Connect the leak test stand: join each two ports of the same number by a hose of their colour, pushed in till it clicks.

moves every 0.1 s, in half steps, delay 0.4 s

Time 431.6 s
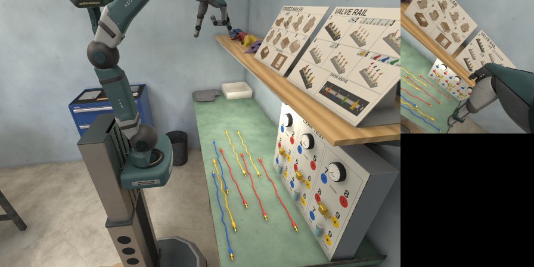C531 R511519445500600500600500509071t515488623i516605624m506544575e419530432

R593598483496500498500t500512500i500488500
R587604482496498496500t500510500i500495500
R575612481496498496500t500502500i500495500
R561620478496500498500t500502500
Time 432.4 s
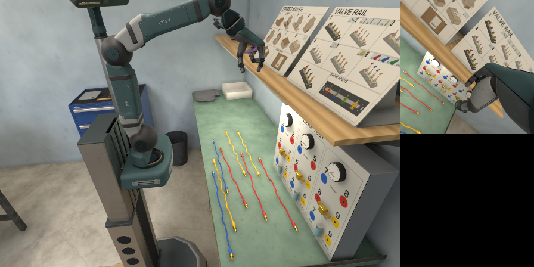C531 R544552440501600495600500510025t515519624i516575625m506544574e431528434

R492634473494500498500
R488634473
R488634471494500498500
R492634471494500500500
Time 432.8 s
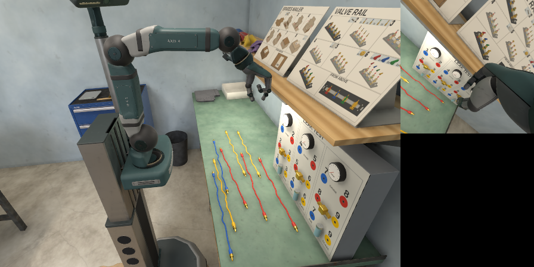C531 R550579434502600491600499510012t516527623i516564624m506544573e432528434

R496634472494500500500
R498634472494500498500
R496634472494500498500
R494634472494500498500
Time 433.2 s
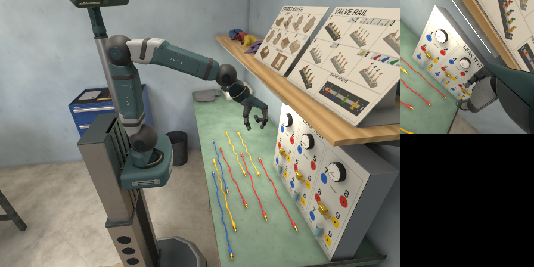C531 R548606429502599488600499510021t515521624i515572625m506544575e434528434

R494634472494500500500
R492634474494498500500
R488632475494500498500
R482632475494500498500
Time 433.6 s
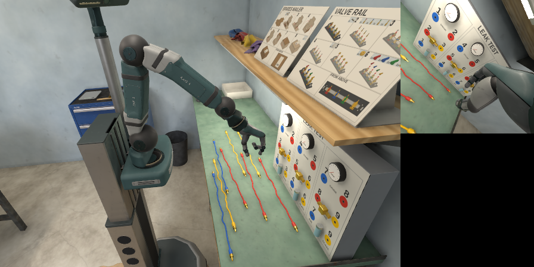C531 R547634423503599484599499510022t515521624i515572625m506544575e448529433

R470630478494500498500
R453626481494498498500
R439618486494498498500
R427608491494498500500
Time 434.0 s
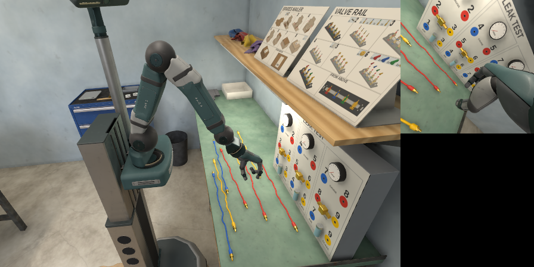C531 R546661418503598480599500511022t515521624i515572625m506544575e469535429

R427596495496500500500
R436580497496500500500
R448560498
R466540498498500500500
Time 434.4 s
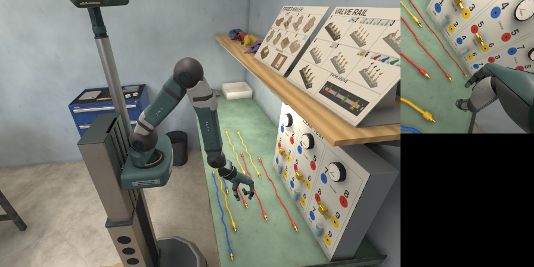C531 R538684414503597477599499511022t515521624i515572625m506544575e491549423

R480522499
hold
R498504500
hold
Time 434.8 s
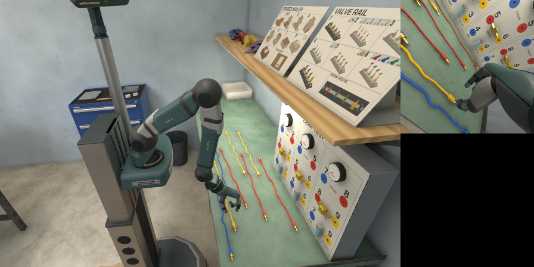C531 R523703414503596473599500512022t515521624i515572625m506544575e504564418

hold
hold
hold
hold
R500504500
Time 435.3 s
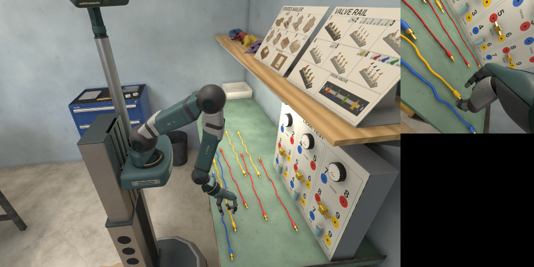C531 R521706414503596473599500511022t515521624i515572625m506544575e506568417

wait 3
R508508501500498500500t500505500i500497500
R514516503
R520528505500496500500i500496500
R524536504t500503500i500497500
R520542505t500503500i500497500
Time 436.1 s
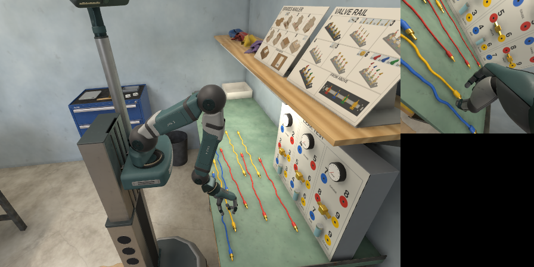C531 R521706414503596473599500512022t515521624i515572625m506544575e506568417

R514542505500498500500i500497500
R508536503t500502500
R504528502t501517495i502483495m500500497
R500516500t500506499i501494499m500500499
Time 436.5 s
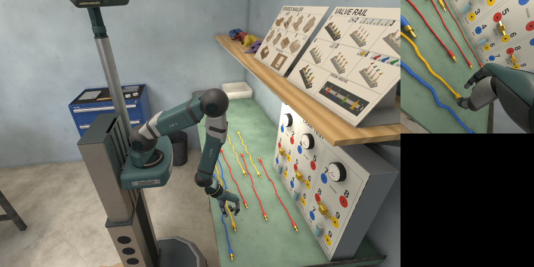C531 R524710414503596473599500513015t516526624i515569625m506544575e509573418

Rt501517494i502483494m500500497
R500502500t499491503i498508503m500500502
Rt499490503
Rm500500502
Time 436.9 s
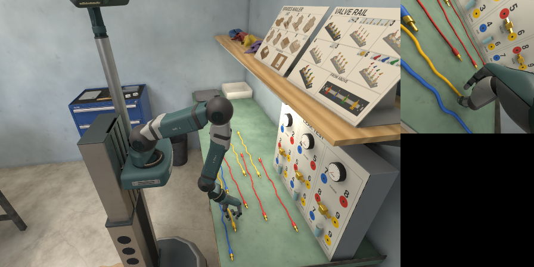C531 R527718415504596473599500515006t516532623i516563624m506544574e513580418

R500506500
R500510500
R500512500i500501500
R500510500
